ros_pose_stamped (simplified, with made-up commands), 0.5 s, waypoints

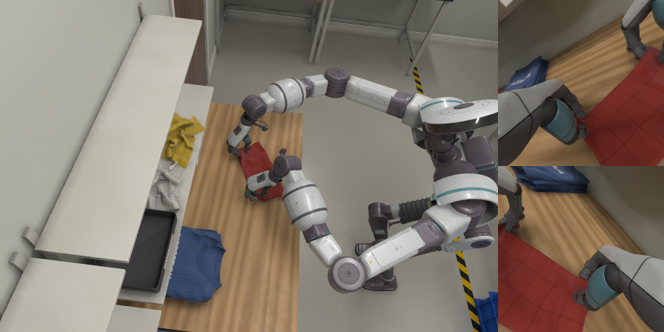R 901 -141 819, -26 -9 -96, 83 48 -27, 13, tips 22 41 153, 30 75 154, 6 75 154. L 805 81 819, -13 -3 -99, -97 -21 13, 13, tips 21 -41 153, 29 -75 155, 6 -75 154. Base. Camera 852 932 2194, 1 -59 -81, -99 -10 7
right_pose: {position: {x: 0.9007, y: -0.1406, z: 0.8192}, orientation: {x: -0.497, y: -0.857, z: 0.105, w: 0.089}}
right_gripper: {position: 0.0134}
right_thumb: {thumb_x: 0.0216, thumb_y: 0.0411, thumb_z: 0.1532}
right_index: {index_x: 0.0296, index_y: 0.0748, index_z: 0.1542}
right_middle: {middle_x: 0.0059, middle_y: 0.0750, middle_z: 0.1543}
left_pose: {position: {x: 0.8048, y: 0.0811, z: 0.8194}, orientation: {x: 0.776, y: -0.627, z: -0.039, w: 0.052}}
left_gripper: {position: 0.0131}
left_thumb: {thumb_x: 0.0215, thumb_y: -0.0413, thumb_z: 0.1534}
left_index: {index_x: 0.0294, index_y: -0.0747, index_z: 0.1545}
left_middle: {middle_x: 0.0057, middle_y: -0.0749, middle_z: 0.1543}
base: {forward: 0.0000, left: 0.0000, turn_left: 0.000}

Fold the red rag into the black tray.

right_pose: {position: {x: 0.9076, y: -0.1408, z: 0.8199}, orientation: {x: -0.497, y: -0.857, z: 0.104, w: 0.089}}
right_gripper: {position: 0.0227}
right_thumb: {thumb_x: 0.0215, thumb_y: 0.0364, thumb_z: 0.1532}
right_index: {index_x: 0.0297, index_y: 0.0795, index_z: 0.1542}
right_middle: {middle_x: 0.0058, middle_y: 0.0796, middle_z: 0.1543}
left_pose: {position: {x: 0.8098, y: 0.0840, z: 0.8195}, orientation: {x: 0.776, y: -0.627, z: -0.040, w: 0.052}}
left_gripper: {position: 0.0207}
left_thumb: {thumb_x: 0.0214, thumb_y: -0.0367, thumb_z: 0.1534}
left_index: {index_x: 0.0295, index_y: -0.0794, index_z: 0.1545}
left_middle: {middle_x: 0.0057, middle_y: -0.0796, middle_z: 0.1543}
base: {forward: 0.0002, left: 0.0001, turn_left: 0.000}
